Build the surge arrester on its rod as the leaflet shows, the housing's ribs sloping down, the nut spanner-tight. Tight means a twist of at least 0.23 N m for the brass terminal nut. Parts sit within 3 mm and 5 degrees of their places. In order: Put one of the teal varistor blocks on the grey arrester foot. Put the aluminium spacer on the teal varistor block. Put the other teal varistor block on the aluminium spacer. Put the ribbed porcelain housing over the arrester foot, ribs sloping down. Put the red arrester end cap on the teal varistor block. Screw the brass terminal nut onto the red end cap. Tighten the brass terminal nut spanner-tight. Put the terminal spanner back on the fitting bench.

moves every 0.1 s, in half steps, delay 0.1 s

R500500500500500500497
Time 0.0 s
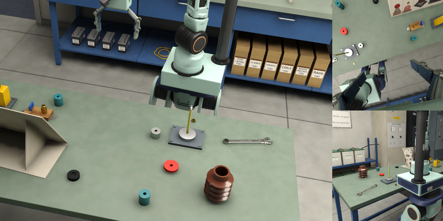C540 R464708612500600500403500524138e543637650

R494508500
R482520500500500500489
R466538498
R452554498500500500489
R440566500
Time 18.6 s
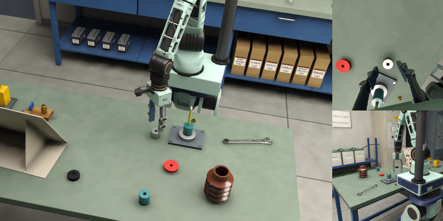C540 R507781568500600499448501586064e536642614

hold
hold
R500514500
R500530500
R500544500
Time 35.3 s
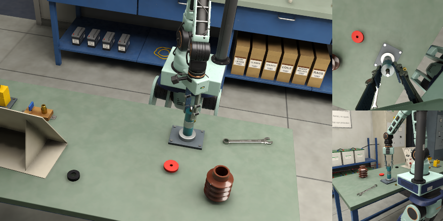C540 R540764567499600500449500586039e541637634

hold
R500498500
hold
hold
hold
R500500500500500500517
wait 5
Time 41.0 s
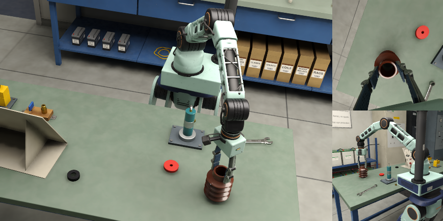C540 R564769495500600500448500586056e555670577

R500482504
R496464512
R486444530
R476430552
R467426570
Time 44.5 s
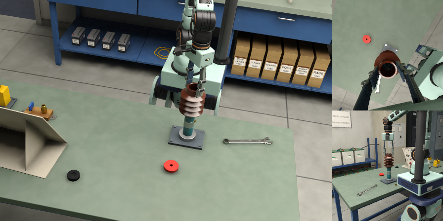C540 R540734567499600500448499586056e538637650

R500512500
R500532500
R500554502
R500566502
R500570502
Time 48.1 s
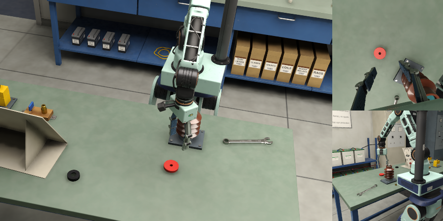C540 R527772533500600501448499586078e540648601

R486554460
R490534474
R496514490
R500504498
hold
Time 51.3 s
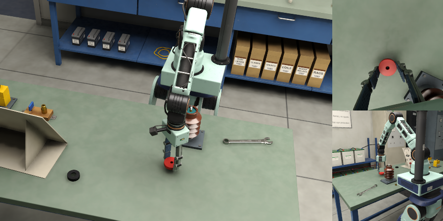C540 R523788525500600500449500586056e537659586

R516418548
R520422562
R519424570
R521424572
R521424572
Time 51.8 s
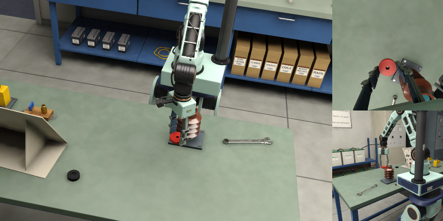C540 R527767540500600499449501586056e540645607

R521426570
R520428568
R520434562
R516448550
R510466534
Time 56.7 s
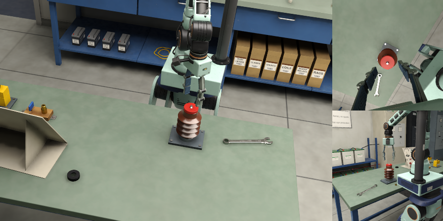C540 R540744567501600501448500586073e539637646

hold
Re490500500
hold
hold
hold
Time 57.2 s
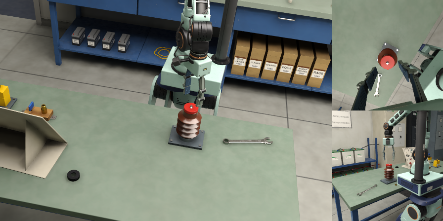C540 R540744567501600501448500586072e537637646

hold
B495500500
B483500500
B467500500
B454500500
B447500499
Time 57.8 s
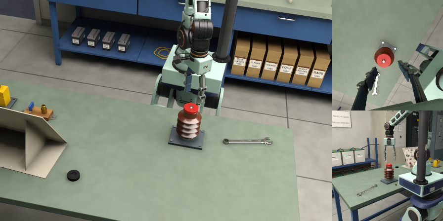C540 R542744574501600501448500586072e539637653

B448500499
B456500500
B469500500
B485500500
hold
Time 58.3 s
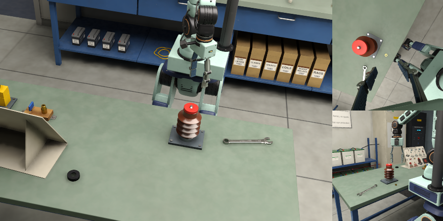C540 R548744599501600500448500586073e545637677

hold
hold
hold
hold
R500518498500496500496
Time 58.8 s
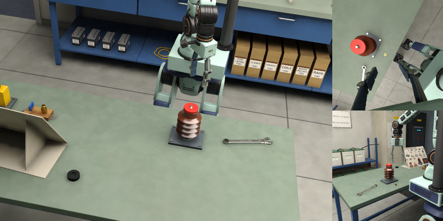C540 R548744599501600501448500586072e545637678

R500542496500492500485
R502570494500488500500
R502590492500482502485
R502602492498480502500
R502606492498480500485
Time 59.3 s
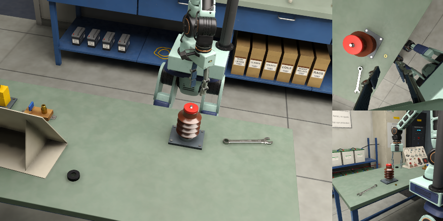C540 R548758597501600501441499581051e548637668

R502604492498480500500
R500598492498480502491
R500576494498484502500
R502550496498490500500
R500524498
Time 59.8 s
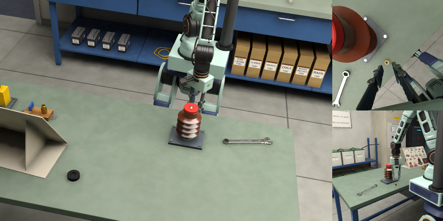C540 R548784595499600501427499569031e555643645

hold
hold
hold
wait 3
R500500498
hold
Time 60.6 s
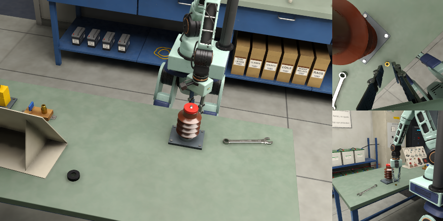C540 R548787595500600500426500567031e556644642

hold
hold
R500510500500502500500
R500520500500504500500
R500526500
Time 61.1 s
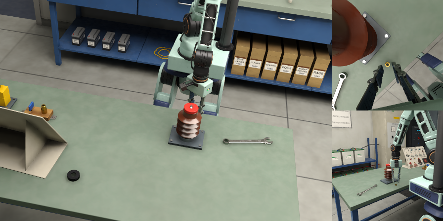C540 R548789595500600500427500568031e556644641

R500528500
R500524500
R500518500
R500510500
hold
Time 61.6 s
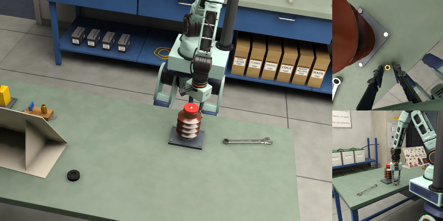C540 R548795595500600500427500569031e556647635

hold
hold
R500498500500502500475
hold
R500500500
hold
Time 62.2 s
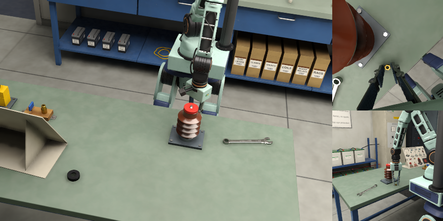C540 R548795595500600500428500569020e556647635

hold
hold
hold
hold
hold
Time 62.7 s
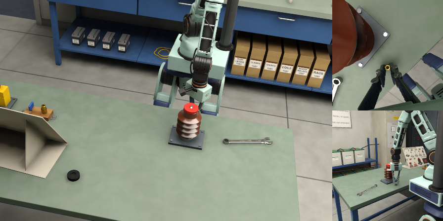C540 R548795595500600500428500569016e556647635

hold
R500482500500498500500
R500462498500492500500
R500436498500472500500
R498418494500450500500
R496416492500430500500
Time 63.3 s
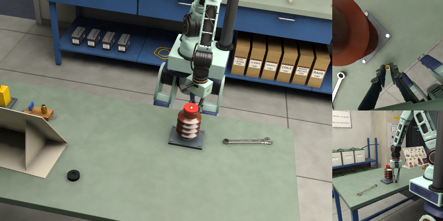C540 R548787594500600500421500562016e555644642

R496424490500414500500
R496436488500408500500
R496446488502408502500
R498452488502408502500
R496456488500408500500
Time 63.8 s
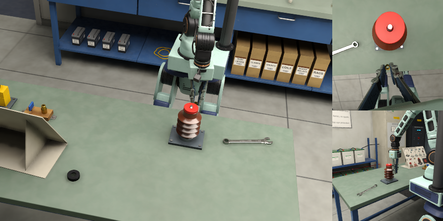C540 R547767592500600499401500489016e550639657

R496458486500408500500
R494460482500408500500
R494464480500408500500
R492468478500408500500
R492470474500406500500
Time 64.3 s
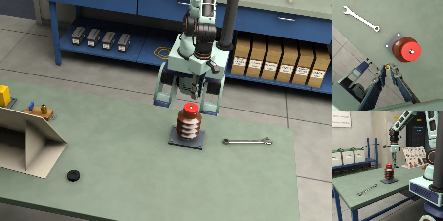C540 R546756588500600500444500417016e549638661

R492474472500408500500
R490476468498406500500
R488478466498408500500
R488482464498408500500
R488484460498408502500
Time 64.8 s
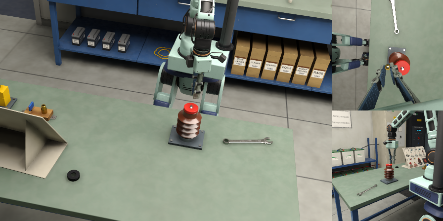C540 R544749580501600500528500404016e548639658

R488488462498416502500
R488492468500428500500e502508472
R494496480500456500500
R500498492
hold
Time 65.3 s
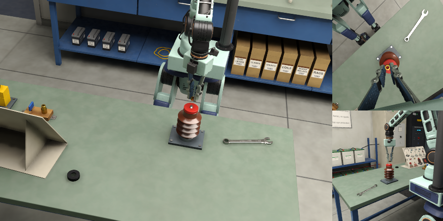C540 R541746571501600500582500443016e548640651

hold
R496508490
R492516480498500500500
R492522482
R496520490498500502500
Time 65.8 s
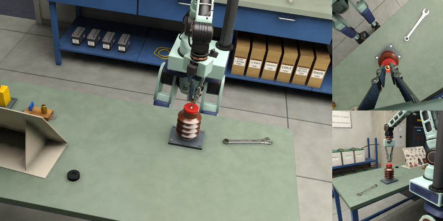C540 R540747569500600499583500444016e548641649

hold
R502504498
hold
hold
hold
R500504502
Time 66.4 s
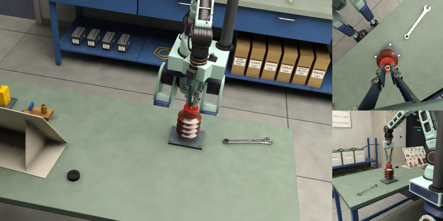C540 R540750567499600498583500444016e548642647

R500508500
R500510500
R500500500
hold
hold
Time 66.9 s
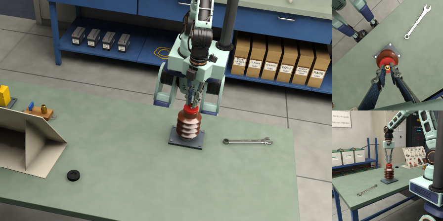C540 R540751567499600499583500444016e548642646

hold
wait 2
R498500498500516500500
R498500498500536498500
R498500498500568498500
R498502498500594498500
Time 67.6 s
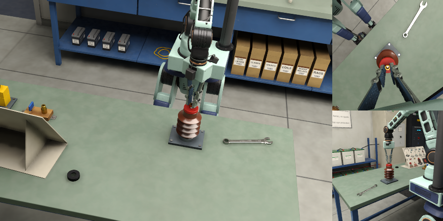C540 R540751567499600499575499434016e548642646

R498502498500608498500
R498502498500610498500
R498502498500612498500
R498502500500612498500
R498502500498610498500
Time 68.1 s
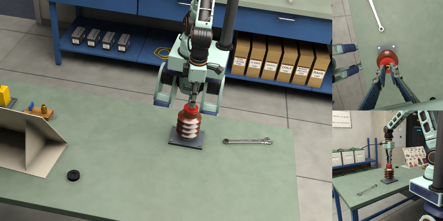C540 R540751567500600499488499401016e550642646

R498502500498610498500
R498502498500610498500
R498502498500612498500e518502496
R498502498500612498500
R498502498500610498500
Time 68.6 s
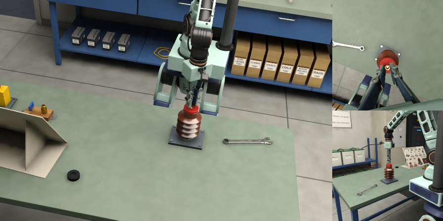C540 R540751567500600499408499460016e553642646

R498502498500610498500
R498502498500610498500
R498500500500610498500
R498500500498610498500
R498500498498610498500
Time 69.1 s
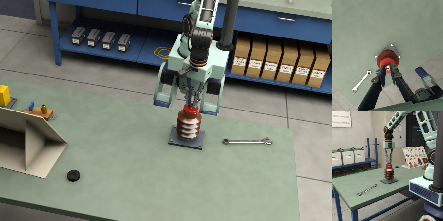C540 R540751567499600499419500559016e556643645

R498500498498610498500
R498500498498610498500e522504496
R498500498498610498500
R498500498500610500500
R498500498500610500500
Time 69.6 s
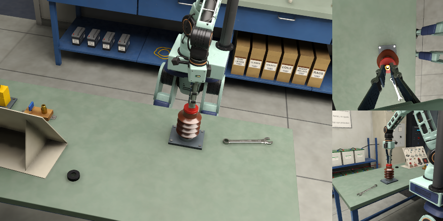C540 R540751567500600499509501600016e561643644

R498500498498610498500
R498500498498604498500
R498500498498580500500
R498500498500550500500
R498500498500524500500
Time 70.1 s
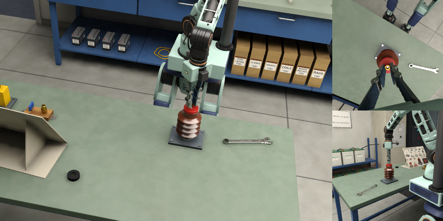C540 R540751567500600499586501551016e567645644

hold
hold
R498498498
R498496498
hold
hold
R500500500500500500500
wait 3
R500500500500500500512
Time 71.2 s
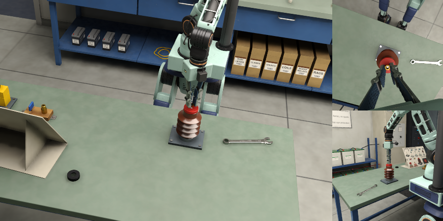C540 R540751567500600499591501541016e567645643

hold
hold
hold
R500500500500492500500
R500500500500478500500
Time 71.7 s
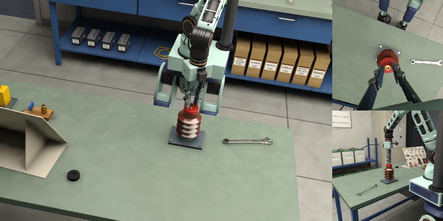C540 R540751567500600499591501541028e567645643

R498500500500456500500
R498500500500424502500
R500500500500400502500
R500500500500394500500
R500500500500392500500
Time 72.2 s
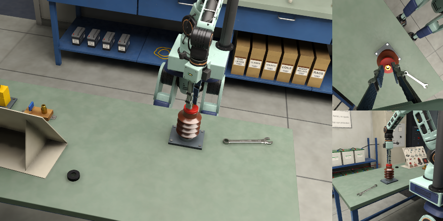C540 R540751567499600499548501587028e563644644

R500500500500390502500
R500498500500390502500
R500500500500390502500
R500500500500390502500
R500500500502390500500
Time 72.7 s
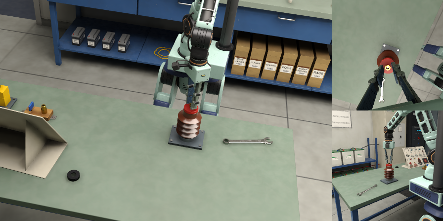C540 R540751567499600498450501586028e558643645

R500500500502390500500
R500500500500392502500
R500500500500390502500e494498504
R500500500500392502500
R500500500500390500500
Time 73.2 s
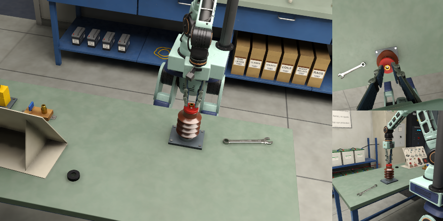C540 R540751567499600499400499501028e554642646

R500500500500390500500
R500500500500390502500
R500500500500390502500
R500500500500390502500
R498500500500390502500
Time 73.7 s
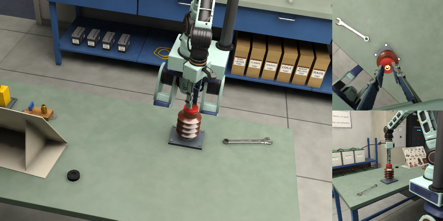C540 R540751567500600499448499415028e551642646

R500500500500390502500
R500500500500392502500
R500500500500392502500
R500500500500392502500e498500500
R500500500500400500500
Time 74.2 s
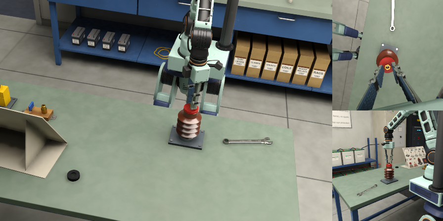C540 R540751567499600499547499411028e548642646

R502500500500430500500
R500500500500460500500
R500500500500482500500
hold
hold
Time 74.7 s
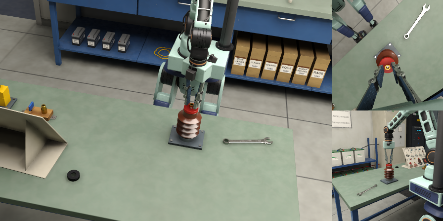C540 R540751567500600499582499442028e547642646

R500500500500502500486
hold
hold
hold
R500500500500506500500
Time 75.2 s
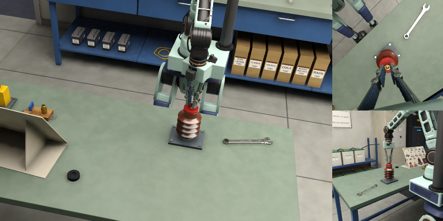C540 R540751567500600499581499442016e547642646

R500500500500520500500
R500500500500542500500
R500500500500576500500
R500500500500600500500
R500500500500608498500
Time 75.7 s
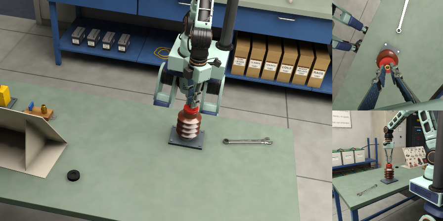C540 R540751567499600499549499413016e548642646

R500500500500610498500
R500500500500608498500
R500500500500610498500
R500500500500610498500
R500500498500610498500
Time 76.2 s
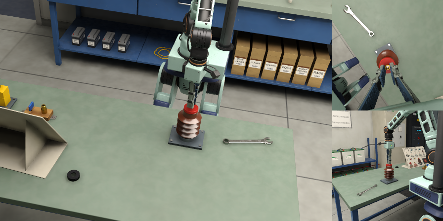C540 R540751567500600499450499413016e550642646

R500500498500610500500
R500500498500610500500e518502498
R500500498500608498500
R498500498498608498500
R498500498498610498500
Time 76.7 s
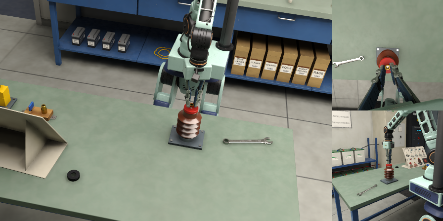C540 R540751567500600499400500498016e554642645

R498500498500610498500
R498500498500610498500
R498500498500608500500
R498500498500610500500
R498500498498610500500e522502498
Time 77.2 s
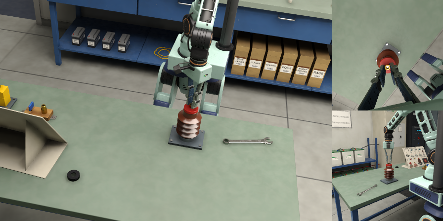C540 R540751567500600499447500585016e557643645

R498500498498608500500
R498500500500608500500
R498500500500610498500
R498500500498610498500
R498500500498608500500
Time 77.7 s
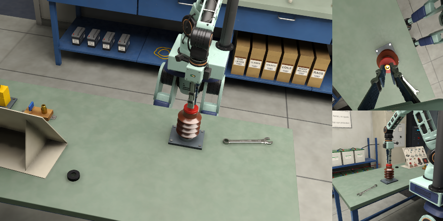C540 R540751567500600499546501589016e562644644

R498500500500598500500
R498500500500570500500
R498500500500542500500
hold
hold
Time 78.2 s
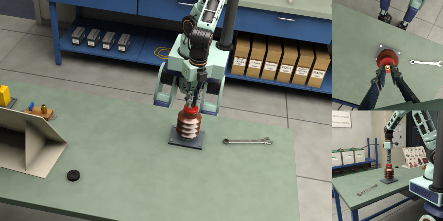C540 R540752567500600499591501541016e566645644

R498500500500500500511
hold
hold
hold
R502500500500498500500
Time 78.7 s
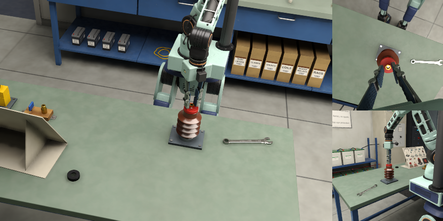C540 R539751567500600499591501541027e566645643

R500500500500486500500
R500500500500470500500
R500500500500440502500
R500500500500410502500e488498504
R500500500500396502500
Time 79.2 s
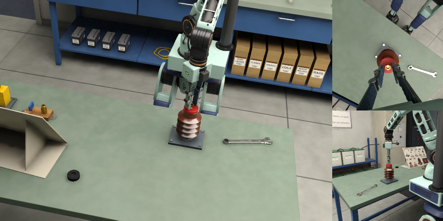C540 R540752567499600499572501569027e564644644

R500500500500390502500
R500500500502392502500
R500500500502392500500
R500498500500392500500
R500498500500390500500
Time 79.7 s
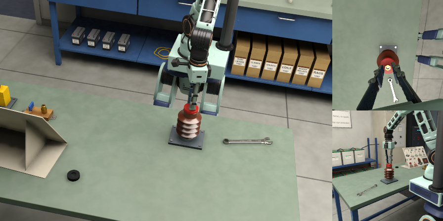C540 R540752567500600499479501598027e560643644

R500500502500390502500
R500502500500392502500
R500500500500390502500
R500500500500390500500
R500500500500392502500
